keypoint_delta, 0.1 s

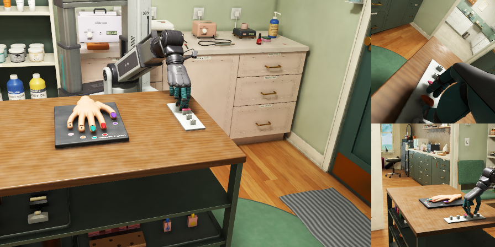R 16 487 1172, 1 100 0, 30 -1 -95, 23, tips 14 28 122, 24 66 123, 7 67 123, -8 31 78, -18 32 70. Camera 524, 3 44 90, 100 -6 0

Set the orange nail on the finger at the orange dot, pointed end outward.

R500503500t500500500i500499500r500500500l500500500
